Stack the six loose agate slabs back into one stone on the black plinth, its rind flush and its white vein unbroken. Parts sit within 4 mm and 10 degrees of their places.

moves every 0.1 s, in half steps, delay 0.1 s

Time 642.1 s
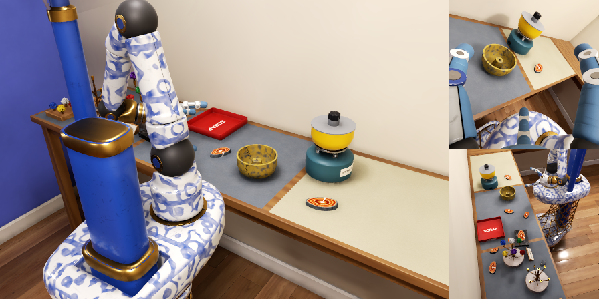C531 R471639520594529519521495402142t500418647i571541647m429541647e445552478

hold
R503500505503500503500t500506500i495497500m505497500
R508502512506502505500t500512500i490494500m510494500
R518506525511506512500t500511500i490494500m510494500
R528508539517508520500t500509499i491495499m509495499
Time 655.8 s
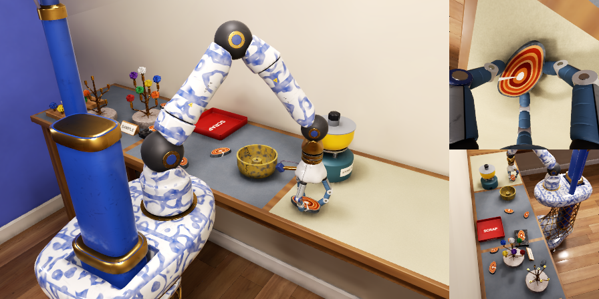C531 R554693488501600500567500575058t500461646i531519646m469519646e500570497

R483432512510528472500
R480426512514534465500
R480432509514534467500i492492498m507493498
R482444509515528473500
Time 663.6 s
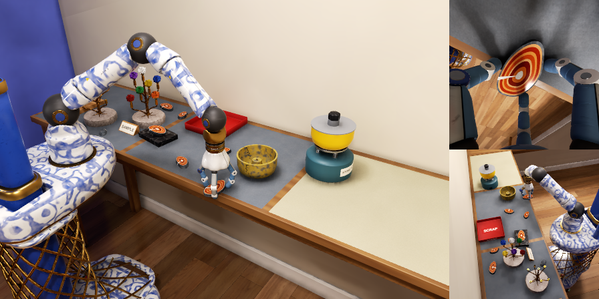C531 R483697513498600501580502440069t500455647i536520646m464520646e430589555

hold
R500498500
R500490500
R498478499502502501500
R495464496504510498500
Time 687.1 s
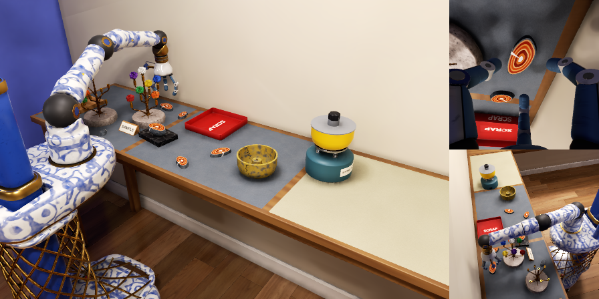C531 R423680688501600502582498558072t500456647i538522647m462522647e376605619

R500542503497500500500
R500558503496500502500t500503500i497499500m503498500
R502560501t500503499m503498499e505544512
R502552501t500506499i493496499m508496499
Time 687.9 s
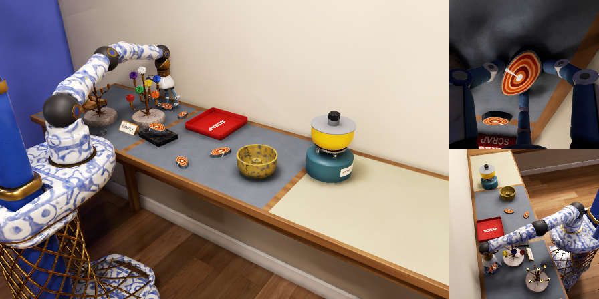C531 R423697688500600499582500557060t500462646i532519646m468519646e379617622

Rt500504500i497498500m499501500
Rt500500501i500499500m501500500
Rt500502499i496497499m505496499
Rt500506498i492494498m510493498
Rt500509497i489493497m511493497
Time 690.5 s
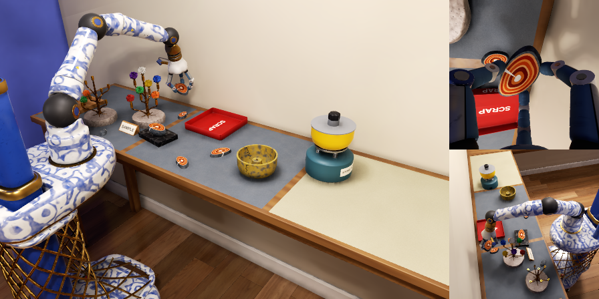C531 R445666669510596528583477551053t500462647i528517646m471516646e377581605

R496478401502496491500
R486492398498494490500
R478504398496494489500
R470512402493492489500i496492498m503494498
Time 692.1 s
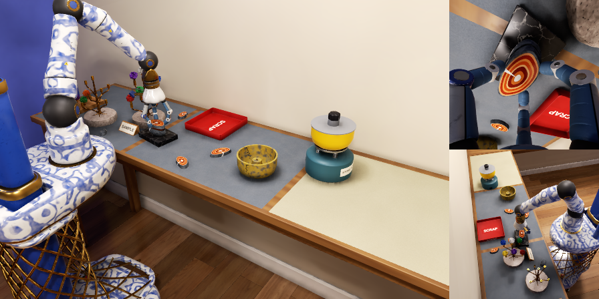C531 R423681611502600499568500573053t500462647i529516646m471516645e367564587

hold
hold
R500500500502500501500
R502502501503500503500
R502504501502498504500
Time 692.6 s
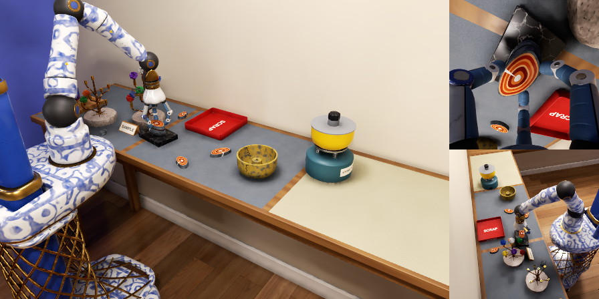C531 R423682611501600499568500573053t500462647i529516646m471516645e367564587

R500504500t500508498i497495499m502495499
R500502500t500503500i499498500m501498500
Rt500499500i501500500m499500500
Rt500499500i501501500m499501500
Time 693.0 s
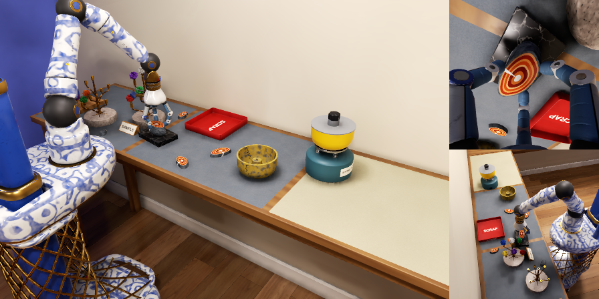C531 R423683612500600500568500573054t500462647i529516646m471516646e368564587

Rt500499500i502501500m498501500
Rt500498500i502501500m498501500
Rt500496500i506503500m495503500
Ri506503500m495503500
Rt500499499
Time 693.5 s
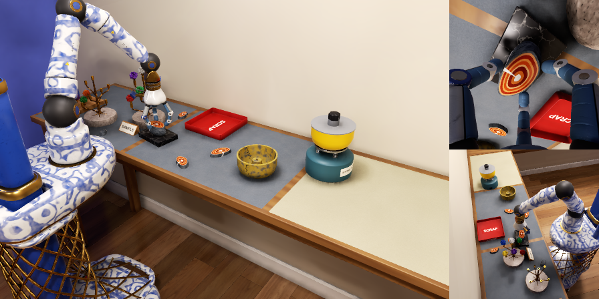C531 R423683612500600500568500573061t500458647i532518646m468518646e368564587

Ri502502501m497502501
Rt500501500
R500492500501500498500
R501482498503502497500
R505464494508506494500
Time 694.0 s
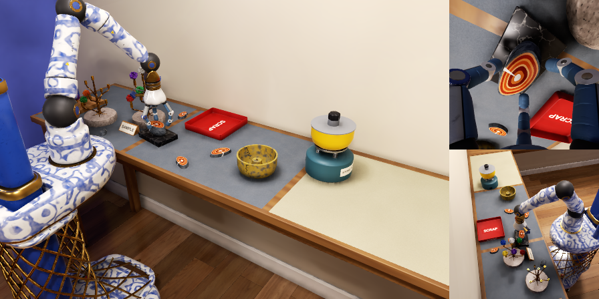C531 R423682612500600500568500573069t500457647i537521647m463521647e368564587

R512454489512512489500
R525456476517524483500
R538466467524538478500
R548480461524546481500
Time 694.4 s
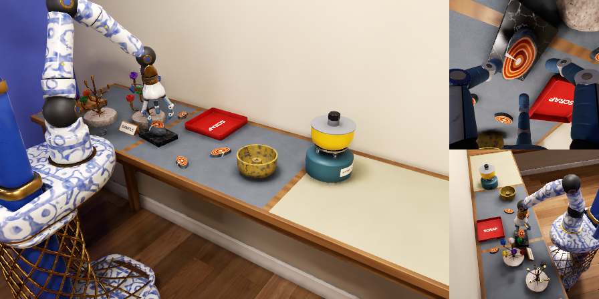C531 R426674609509599508574487566069t500457647i537521647m463521647e365558576

R553492458523552485500
R557502459520554491500
R557508459519554495500e519504508
R557514459517556498500e526510519
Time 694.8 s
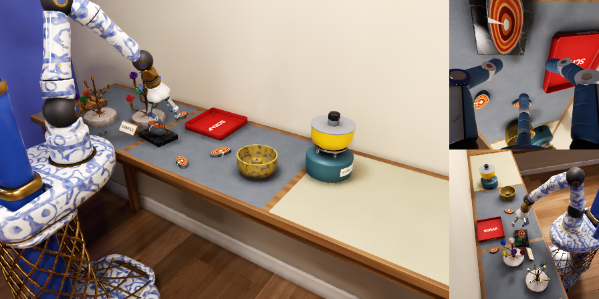C531 R438671601526595519590469530069t500458647i537521647m463521647e367555568

R559514458516556500500e532512518
R560514459516554503500
R557514459517554504500t500499500i501500500m499501500
R557514459516554506500
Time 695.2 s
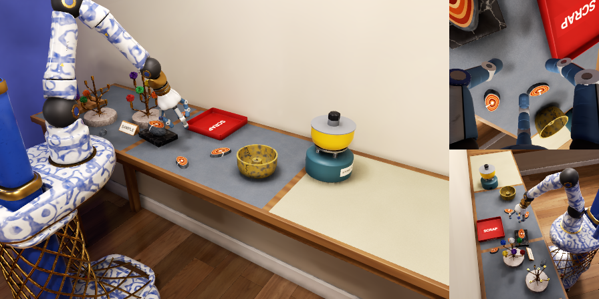C531 R450674592533593518594469486069t500458647i537521647m463521647e374557572

R559512460515554504500
R559512460515554504500
R556512461516556506500
R557512459517556504500
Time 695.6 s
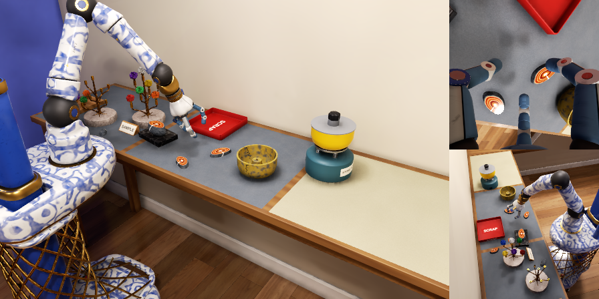C531 R463677583536592514581476446070t500457647i537521647m462522647e383562578

R558512462516552503500
R551510467514546502500
R541508472513538500500e532526518
R528506479510526500500
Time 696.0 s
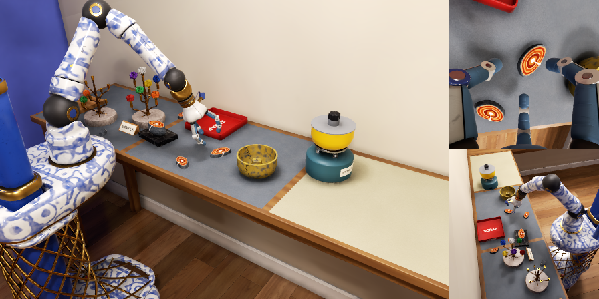C531 R475680574538592510553487416071t500457647i537521647m462522647e392568583

R517504488506516499500
R508500494501508498500
hold
R500498500500500500500
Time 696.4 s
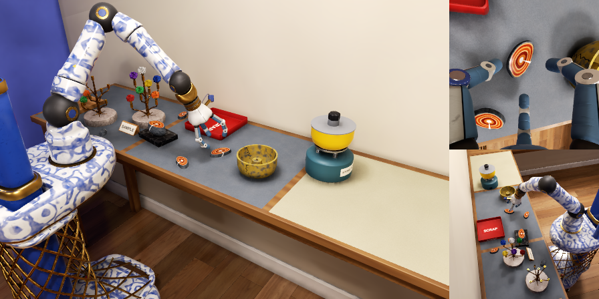C531 R480681571540591509541491409071t500457647i537521647m462522647e395571585

hold
R500500500
hold
R504502501498500506500
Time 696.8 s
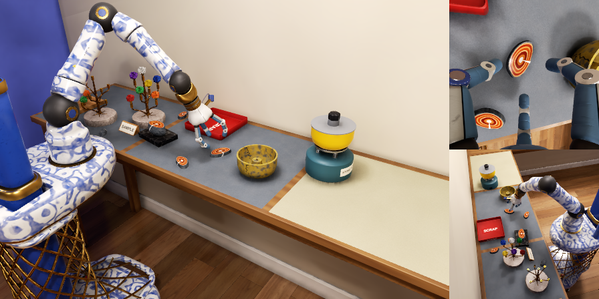C531 R480681571540591509541491409071t500457647i537521647m462522647e395571585

R510506503497500513500
R516516506495500525500
R522526505492500535500
R526536506488500542500
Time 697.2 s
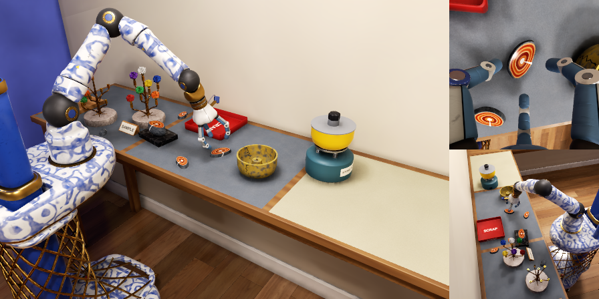C531 R482683572527596506541494409071t500457647i537521647m462522647e399576589

R526544506488500542500t500503500i497499500m503499500
R517546504492500532500t500502499i497499499
R509542502496500517500t500506499i493496498m507496499
R503530500t500503500i498498500m503498500
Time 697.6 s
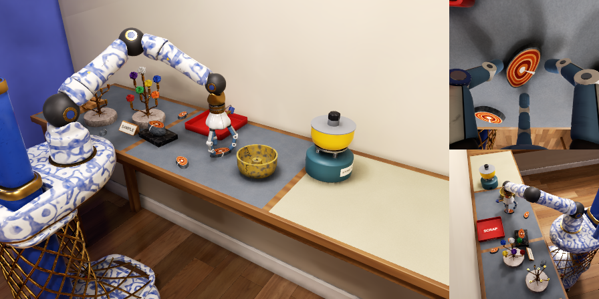C531 R486693573500600499542499409066t500459646i535520646m465521647e413594593

R500520500t500503500i496498500m504497499
Ri499500501m501499501
Rt500506500i496498500m504498500
Rt500509500i496498500m504498500
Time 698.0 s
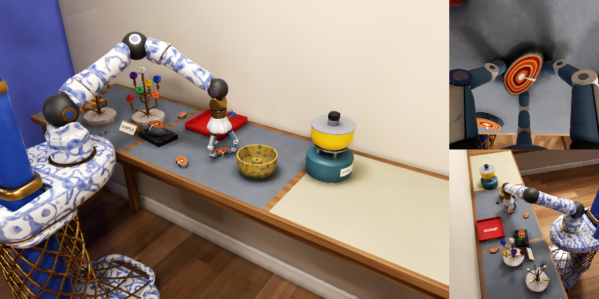C531 R486697573499600499542499409058t500463646i531518646m468518647e416598593

Rt500499500i496497500m505497500
Rt500501499i497497499m503497499
Rt500505498i493495497m508494497
Rt500510497i490494496m510493496
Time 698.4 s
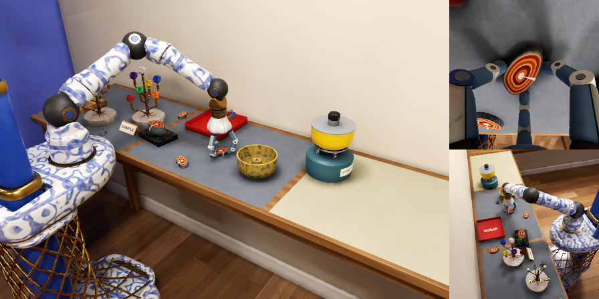C531 R486696573500600499542499409053t500464646i529517646m471517647e416597593

R500498500i492494498
R500486500i494495498m507493497
R499472502501502496500t500510498i496495499
R491458505507506479500i496494499m506492498
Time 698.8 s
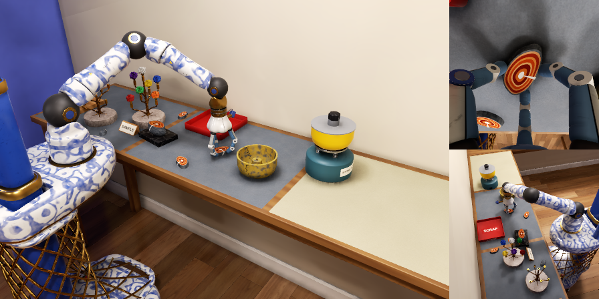C531 R486695573500600499542499409049t500464646i525516645m473517646e415597593

R482448509512512463500e429426504
R475446508516516456500e420416493
R476454506517516457500i497494498m505491497
R482468506513512469500
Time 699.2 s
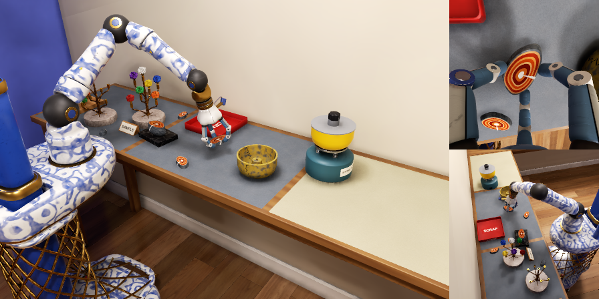C531 R483684575527596507533498406049t500464647i525516646m473517646e402582593

R487482503508508481500
R494492501
hold
Rt500510497i498494498m504491498
